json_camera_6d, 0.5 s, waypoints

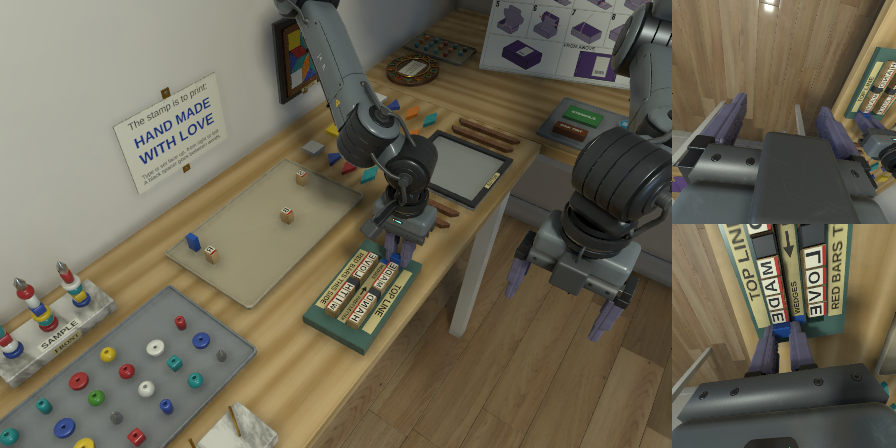R 113 55 903, 0 70 72, -84 -39 38, 19. L 268 100 615, 1 70 71, -80 -43 43, 94. Base. Camera 725, -1 -70 -71
{"right": {"position": [0.113, 0.055, 0.903], "rotation": [-0.543, 0.602, -0.586, -0.840, -0.386, 0.381], "gripper": 0.019}, "left": {"position": [0.268, 0.100, 0.615], "rotation": [-0.604, 0.569, -0.557, -0.797, -0.427, 0.427], "gripper": 0.094}, "base": [0.000, 0.000, 0.000]}

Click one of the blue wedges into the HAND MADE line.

{"right": {"position": [0.113, 0.062, 0.910], "rotation": [-0.543, 0.601, -0.587, -0.840, -0.385, 0.383], "gripper": 0.009}, "left": {"position": [0.268, 0.099, 0.615], "rotation": [-0.604, 0.569, -0.557, -0.797, -0.427, 0.427], "gripper": 0.094}, "base": [-0.001, 0.000, 0.000]}
